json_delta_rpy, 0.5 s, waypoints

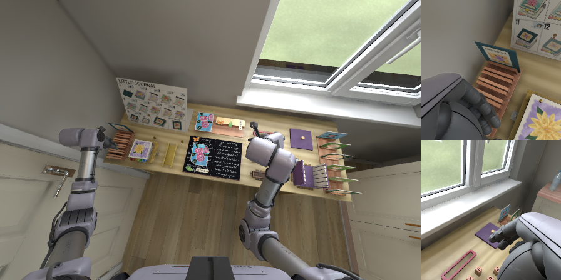R 455 -232 1152, 42 8 -90, 18 -98 0, 96, tips 15 -12 123, 26 105 124, 5 106 125, -16 106 122, -40 102 103. L 463 527 991, -20 -37 -91, -62 -67 41, 14, tips 15 -33 124, 22 -62 126, 5 -62 126, -11 -40 66, -27 -38 59. Base. Camera 216 0 1722, 37 0 -93, 1 -100 0

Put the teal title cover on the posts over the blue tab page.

{"right": {"position": {"x": 0.1, "y": 0.1, "z": 0.1}, "rotation": {"roll": 0.1, "pitch": 0.0, "yaw": 0.0}}, "left": {"position": {"x": 54.3, "y": 7.6, "z": -3.5}, "rotation": {"roll": 19.0, "pitch": 0.4, "yaw": -25.9}, "thumb": {"thumb_x": 0.1, "thumb_y": 0.2, "thumb_z": 0.0}, "index": {"index_x": -0.4, "index_y": 0.4, "index_z": 0.0}, "middle": {"middle_x": 0.0, "middle_y": 0.4, "middle_z": 0.0}, "ring": {"ring_x": -0.2, "ring_y": 0.0, "ring_z": -0.5}, "little": {"little_x": -0.3, "little_y": 0.1, "little_z": -0.2}}, "base": {"forward": 0.0, "left": 0.1, "turn_left": 0.0}}
